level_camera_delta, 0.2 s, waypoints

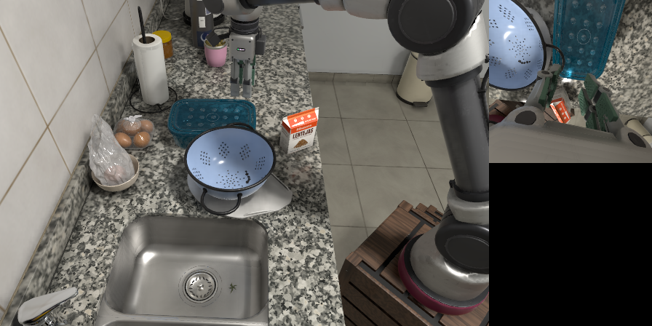R 5 535 789, -1 100 1, 17 -1 99, 44. Camera 732, 1 72 69, 100 -2 0

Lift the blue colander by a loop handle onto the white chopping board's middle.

R501483512500500500525
